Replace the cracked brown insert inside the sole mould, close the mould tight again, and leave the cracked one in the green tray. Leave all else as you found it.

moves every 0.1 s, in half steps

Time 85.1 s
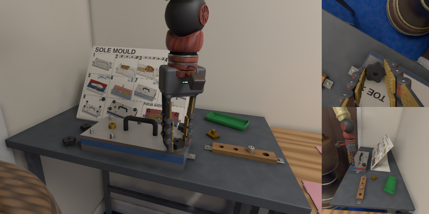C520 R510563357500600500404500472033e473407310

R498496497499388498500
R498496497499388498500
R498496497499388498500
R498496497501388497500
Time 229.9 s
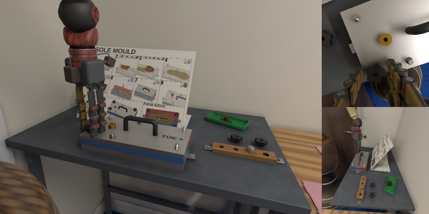C520 R452563374500600500585500448043e445404318

hold
hold
hold
hold
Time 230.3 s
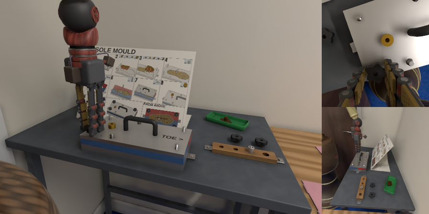C520 R451563374500600500586500449034e445404318

R502498496500546500500
R503498498500592500500
R503498498500610500500
R502498496500612500500
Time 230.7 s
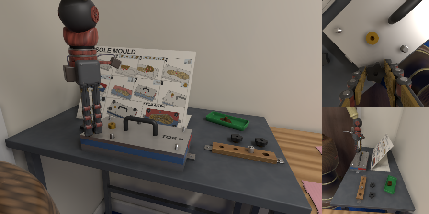C520 R451563374500600500557500418033e445404318

R502498496501614502500
R502498496501614502500
R502496496501612502500
R502498496501612502500
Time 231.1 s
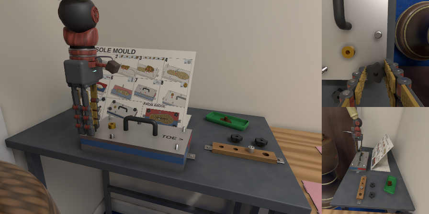C520 R452563374500600500467500405033e445404318

R502498496501612502500
R502498496500612500500
R502498496500612500500
R502498496500612500500
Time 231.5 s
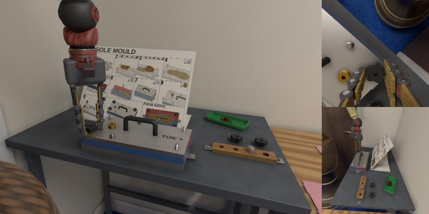C520 R452563374500600500408500461033e445404318

R502498496501612502500
R502498496501612502500
R501498497500612500500
R501498497501612502500
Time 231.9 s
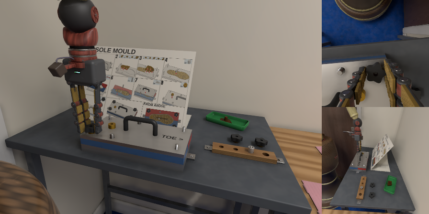C520 R452563374501600500409501542033e444404318

R501498497501610502500
R501498497501610502500
R502498499501612502500
R502496499501612502500
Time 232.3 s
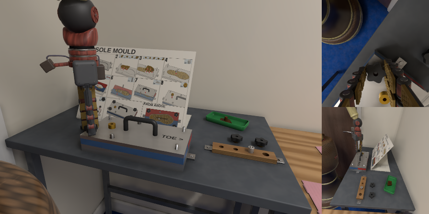C520 R452563374501600499470501595033e444405318

R502496499501612502500
R502496499501612502500
R503496498501612502500
R503496498503604501511
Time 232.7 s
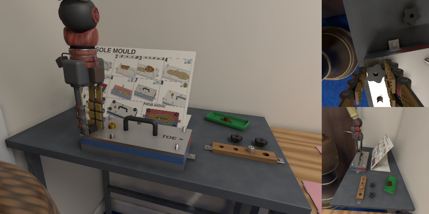C520 R451563374500600499551501586033e445405318

R503496498502568499500
R503496498500528500500
hold
R502496499502500499500
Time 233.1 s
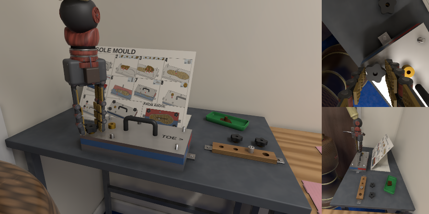C520 R452563374499600499575501566037e445405318

R501498497
R501498497500500500500
hold
hold
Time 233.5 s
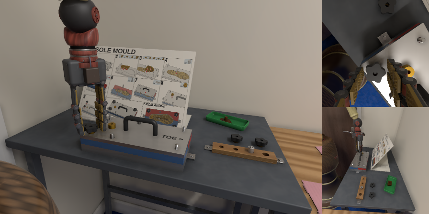C520 R452563374500600500575500566044e445405318

R501498497500454500500
R501496497500406500500
R501496497500388500500
R502496496500388500500
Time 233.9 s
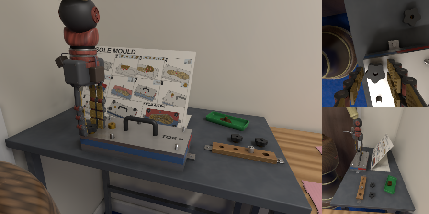C520 R452563374500600500530500596044e445405318

R502498496500388500500
R502498499500388500500
R502498499500388500500
R502496499500388500500
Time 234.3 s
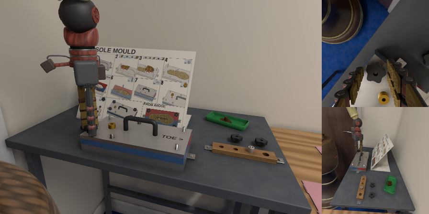C520 R452563374500600499449501586044e445405318

R501496497502388499500
R501496497502388499500
R502498496500390500500
R502498499500390500500
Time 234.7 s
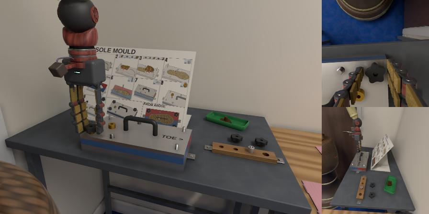C520 R452563373500600500402500520044e445404318

R503498501500388500500
R502496499500388500500
R501496497500388500500
R501496497502388499500
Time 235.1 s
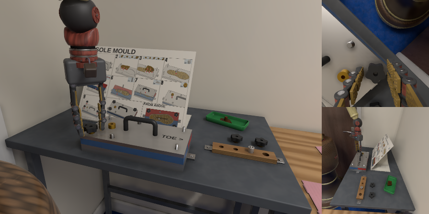C520 R452563374500600500420500440044e445405318

R502498499502388499500
R502498499501388497500
R501498497499388498500
R501496497500388500500
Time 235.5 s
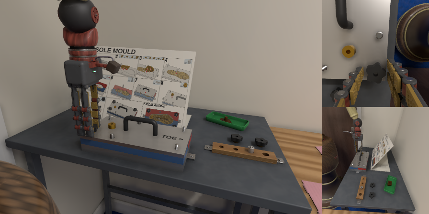C520 R452563374500600500491500400044e444405318

R502496496500388500500
R502496496500388500479
R501498497500388500500
R502498499500396500500
